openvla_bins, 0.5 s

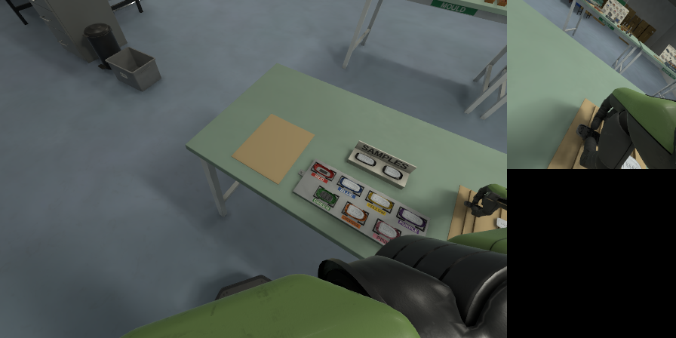R 694 120 695, -1 56 83, 58 -67 47, 6, tips 18 31 106, 18 62 108, 7 43 70, -10 40 61. Base. Camera 673, 0 -54 -84

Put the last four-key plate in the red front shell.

110 83 146 142 159 109 0 128 128 128 128 128 128 128 128 125 128 128 126 128 128 128
